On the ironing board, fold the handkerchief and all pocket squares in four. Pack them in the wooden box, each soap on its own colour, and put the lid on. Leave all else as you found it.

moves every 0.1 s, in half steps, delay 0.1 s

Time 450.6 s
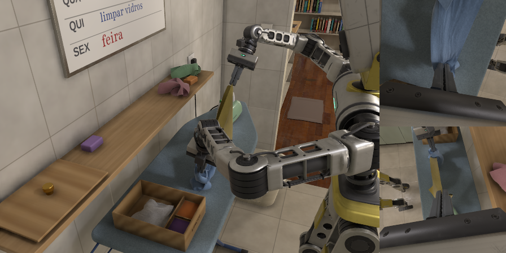C530 R545623537461580455410476537002e633599581 L512678472490595529590521462002e536616387

hold
hold
hold
hold
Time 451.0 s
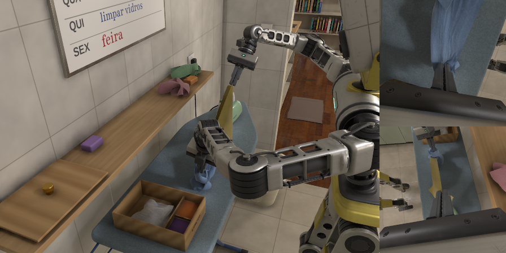C530 R545623537461580455410476537002e633599581 L512678472490595529590521462002e536616387

hold
hold
hold
hold
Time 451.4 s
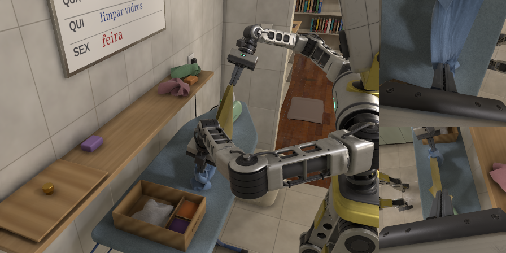C530 R545623537461580455410476537002e633599581 L512678472490595529590521462002e536616387

hold
hold
hold
hold
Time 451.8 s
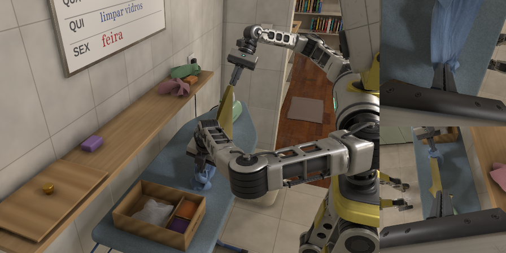C530 R545623537461580455410476537002e633599581 L512678472490595529590521462002e536616387

hold
hold
hold
hold
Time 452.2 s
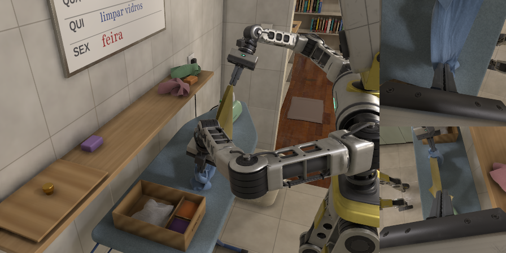C530 R545623537461580455410476537002e633599581 L512678472490595529590521462002e536616387

hold
hold
R503492508
R504488513
R504486515
